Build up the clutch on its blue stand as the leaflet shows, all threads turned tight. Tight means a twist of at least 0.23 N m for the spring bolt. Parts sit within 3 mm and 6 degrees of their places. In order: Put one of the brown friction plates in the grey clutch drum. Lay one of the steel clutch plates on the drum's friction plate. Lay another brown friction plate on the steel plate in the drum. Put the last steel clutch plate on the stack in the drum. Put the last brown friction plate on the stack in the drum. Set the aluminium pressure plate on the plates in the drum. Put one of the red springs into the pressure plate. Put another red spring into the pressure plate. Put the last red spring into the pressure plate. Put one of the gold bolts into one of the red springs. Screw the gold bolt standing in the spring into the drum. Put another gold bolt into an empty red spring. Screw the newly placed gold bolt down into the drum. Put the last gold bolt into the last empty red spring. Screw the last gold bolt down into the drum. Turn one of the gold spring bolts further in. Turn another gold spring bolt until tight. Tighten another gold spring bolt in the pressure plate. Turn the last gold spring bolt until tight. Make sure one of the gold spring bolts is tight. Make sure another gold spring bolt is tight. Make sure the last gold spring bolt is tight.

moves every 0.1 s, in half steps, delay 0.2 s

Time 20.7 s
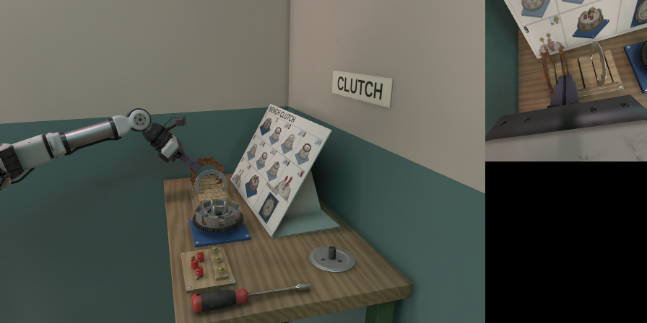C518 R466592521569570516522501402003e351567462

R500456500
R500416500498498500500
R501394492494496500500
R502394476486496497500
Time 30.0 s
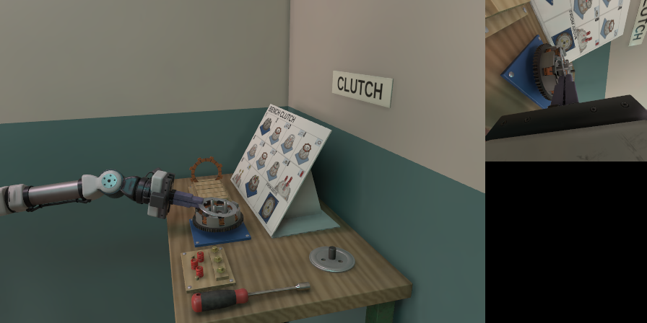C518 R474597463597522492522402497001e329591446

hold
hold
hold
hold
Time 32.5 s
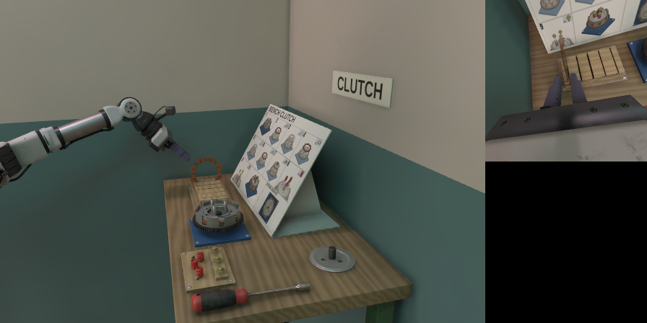C518 R458586527569571516522500402018e350566461

hold
hold
R500500500502500500500
hold
R502502502
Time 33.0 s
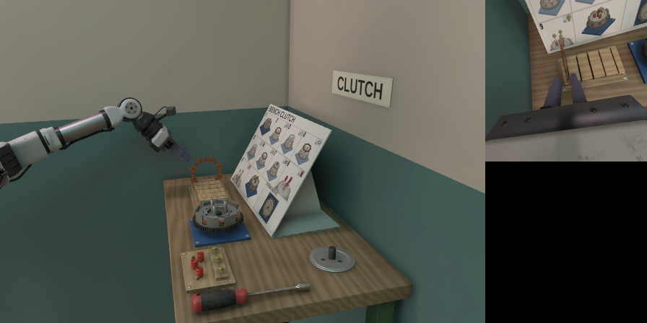C518 R458586527569571516522500403018e350566461

R514516503
R528528506
R530530506
R522524506500500500482
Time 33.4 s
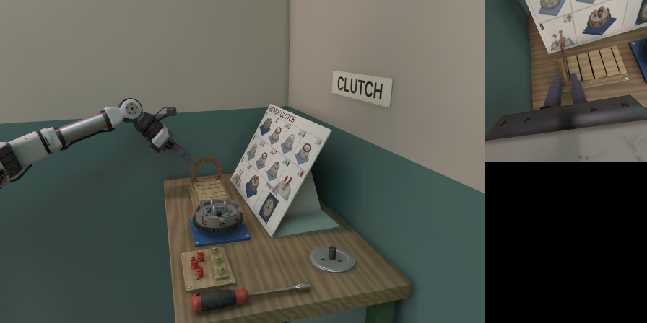C518 R458586528569571517522501403018e350567462

R512512503
R504504500
hold
hold
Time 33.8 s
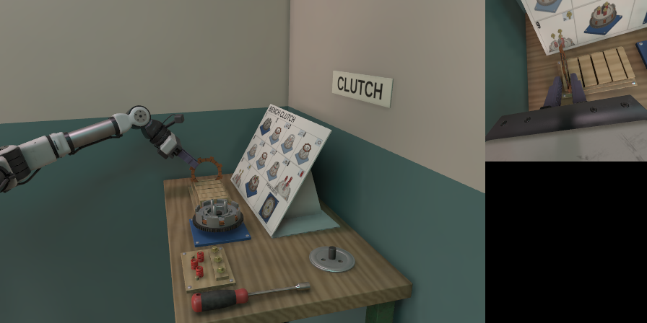C518 R464592529569571516522501403018e354569463

hold
R500492500
R500456500
R500416500498500500500
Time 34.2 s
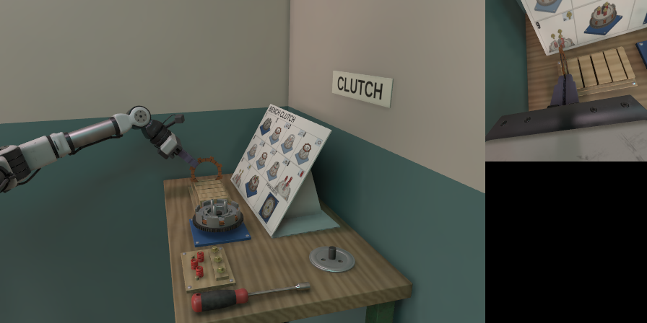C518 R464592529569571517522501403002e354569463

R501392490494498498500
R504394474486496495500
R508420446469490490500
R513452417451484482500
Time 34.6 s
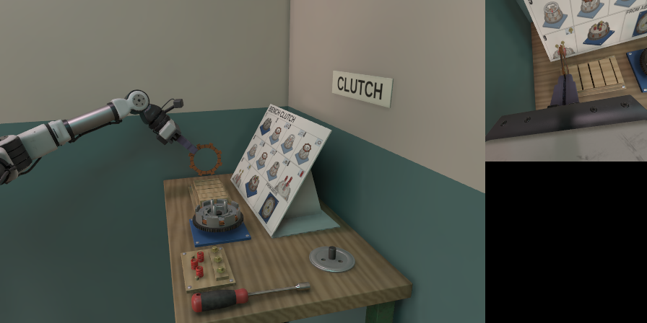C518 R464581528569571516522500403002e356561463

R516492395438480477500
R517522383430478474500
R518540375426478474500
R518542371424478472500
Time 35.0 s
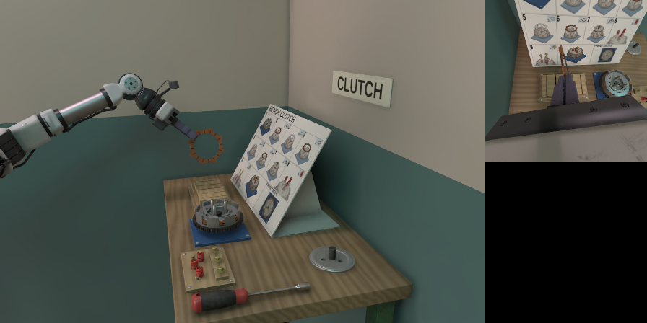C518 R466566512576565502531466411002e352560462

R518538373424476472500
R518538379426478474500
R517552389432480477500
R516566403440482477500
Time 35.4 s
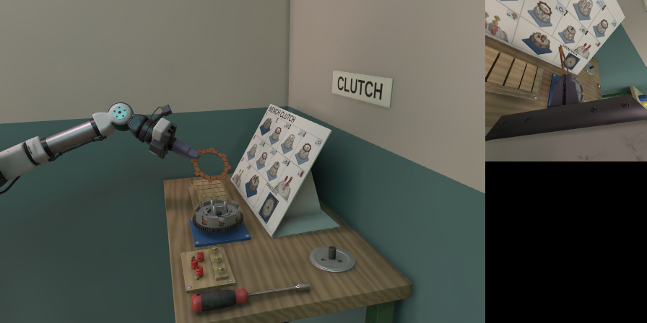C518 R470575486588545486532421448002e340575456

R510570429455486482500
R505566456473492490500
R504542480488498497500
R502516494496500500500
